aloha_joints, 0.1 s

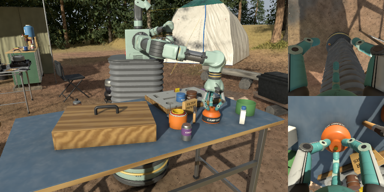R joints 85 80 -96 74 -116 94 4, 404 -630 75, 0 0 -100, -78 62 0, 30, tips 0 -23 147, 20 12 147, -20 11 147. L joints 116 83 -95 132 -121 129 -12, 303 385 240, 0 1 -100, 96 -28 0, 85, tips 0 51 147, 44 -26 146, -44 -25 147. Torso joints 353. Base. Camera 58 -1594 462, 0 95 -32, 100 0 -2
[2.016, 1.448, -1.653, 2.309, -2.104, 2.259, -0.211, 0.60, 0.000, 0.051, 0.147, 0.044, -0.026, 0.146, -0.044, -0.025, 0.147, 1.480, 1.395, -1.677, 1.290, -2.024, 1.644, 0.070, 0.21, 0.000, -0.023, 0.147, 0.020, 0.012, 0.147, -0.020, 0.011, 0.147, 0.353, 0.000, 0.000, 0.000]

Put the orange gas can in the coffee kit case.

[2.017, 1.448, -1.653, 2.309, -2.104, 2.260, -0.212, 0.61, 0.000, 0.051, 0.147, 0.044, -0.026, 0.146, -0.044, -0.025, 0.147, 1.486, 1.397, -1.675, 1.293, -2.029, 1.653, 0.068, 0.10, 0.000, -0.007, 0.139, 0.000, 0.000, 0.135, -0.001, 0.001, 0.136, 0.353, 0.000, 0.000, 0.000]
